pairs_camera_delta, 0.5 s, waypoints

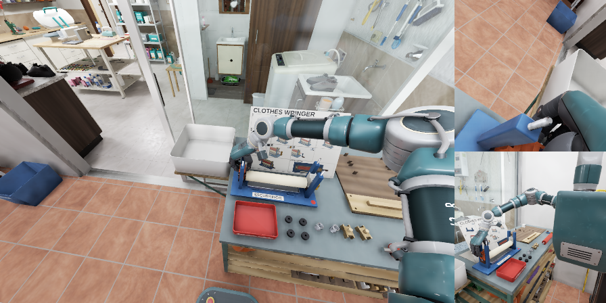R 62 70 660, 16 71 69, -97 0 23, 23, tips 15 27 125, 21 64 126, 4 65 126, -12 61 122, -28 63 109. Base. Camera 635, 0 -69 -72

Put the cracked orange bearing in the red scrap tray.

position x=+1 y=-8 z=-10 rotation rx=+1.1 ry=-2.8 rz=+2.7 grip=-17 thumb thumb_x=+2 thumb_y=+23 thumb_z=-8 index index_x=-1 index_y=-14 index_z=-5 middle middle_x=+0 middle_y=-6 middle_z=-3 ring ring_x=+0 ring_y=-6 ring_z=-2 little little_x=+0 little_y=-3 little_z=+0
